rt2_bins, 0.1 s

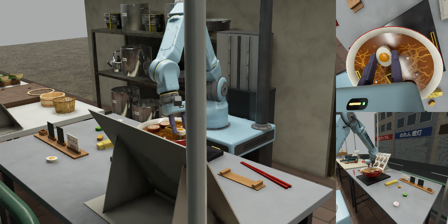R 515 247 124, 10 36 -93, 97 -25 1, 31. Base. Camera 1309 1106 540, -64 -72 -29, -74 67 -3

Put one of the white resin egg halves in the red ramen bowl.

0 128 128 126 129 129 129 176 128 128 128
